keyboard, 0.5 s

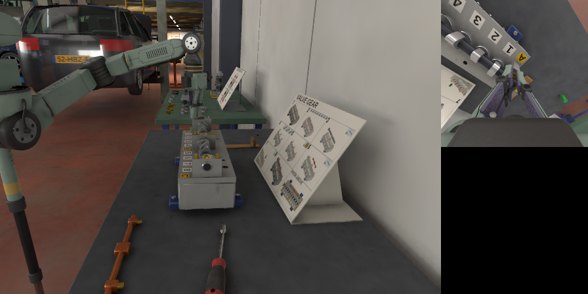R -93 238 1066, 0 100 0, -73 0 68, 6. Base. Camera 418, 1 33 94, 100 -2 0

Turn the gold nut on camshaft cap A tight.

> d2 w1 e62 x6
